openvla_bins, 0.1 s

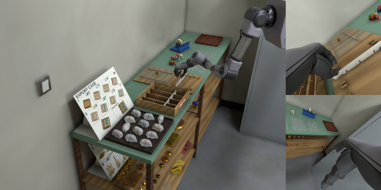R 1022 -476 2229, 0 86 51, -23 -50 84, 96, tips 15 -12 123, 26 105 124, 5 106 125, -16 106 122, -40 102 103. L 277 -143 2161, -11 82 56, 86 36 -36, 13, tips 15 -33 124, 22 -61 125, 5 -61 125, -11 -40 66, -27 -37 59. Base. Camera 1081, 0 -86 -51

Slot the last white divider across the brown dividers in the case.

128 128 128 128 128 128 255 128 128 128 128 128 128 128 128 128 128 128 128 128 128 128 136 118 144 128 128 128 35 128 128 128 128 128 128 128 128 128 128 128 128 128 128 128 128 128 128
